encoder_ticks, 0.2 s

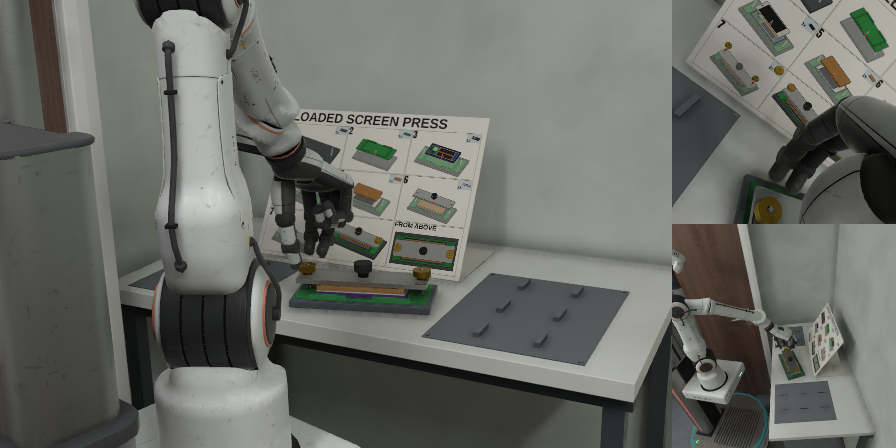R joints -37 -8 130 -40 31 40, 471 274 81, 1 0 -100, 97 26 0, 46, tips 21 33 177, 34 100 178, 9 100 178, -14 58 94, -31 55 85. Torso joints 433. Base. Camera -497 -710 519, 70 66 -27, 68 -73 -3
1622,1961,3524,1594,2397,2500,46,21,33,177,34,100,178,9,100,178,-14,58,94,-31,55,85,433,0,0,2048

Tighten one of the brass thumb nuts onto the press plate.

1623,1960,3526,1597,2393,2498,44,21,34,177,34,100,178,9,99,178,-14,58,94,-30,55,85,433,0,0,2048
